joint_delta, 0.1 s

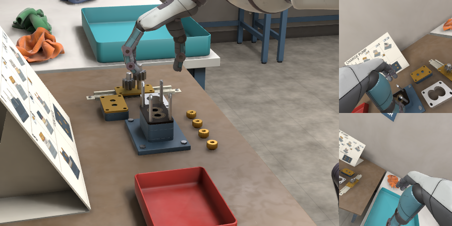R joints 29 106 -4 127 85 -58 42, 545 -429 445, 0 0 -100, 100 0 0, 119, tips 21 -14 152, 30 130 154, 6 130 155. L joints 88 44 -88 113 36 -78 82, 701 113 161, 3 1 -100, -99 -12 -3, 80, tips 21 -8 153, 34 -108 155, 9 -108 154. Torso joints 524. Camera 837 1342 585, -12 -91 -40, -99 13 1

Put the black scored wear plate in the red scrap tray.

R498500501499500500499500 L495538500498503533477501t500500500i500500500m500500500
